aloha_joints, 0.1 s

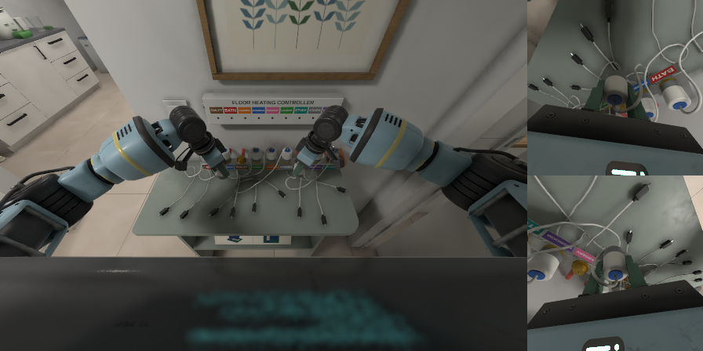R joints 83 34 -79 92 75 -76 2, 519 -125 144, 14 21 -97, -82 57 0, 36. L joints 73 34 -64 97 68 -86 1, 506 141 151, 14 -21 -97, 81 59 -1, 36. Torso joints 505. Base. Head 0 51. Camera 107 0 604, 63 0 -77, 0 -100 0
[1.274, 0.598, -1.119, 1.685, 1.193, -1.509, 0.020, 0.33, 1.456, 0.587, -1.384, 1.609, 1.317, -1.335, 0.027, 0.33, 0.505, 0.000, 0.000, 0.000, 0.000, 0.883]

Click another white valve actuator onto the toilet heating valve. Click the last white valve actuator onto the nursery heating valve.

[1.324, 0.474, -1.112, 1.584, 1.095, -1.566, 0.365, 0.00, 1.491, 0.552, -1.366, 1.538, 1.261, -1.377, 0.334, 0.00, 0.505, 0.000, 0.000, 0.000, -0.001, 0.881]
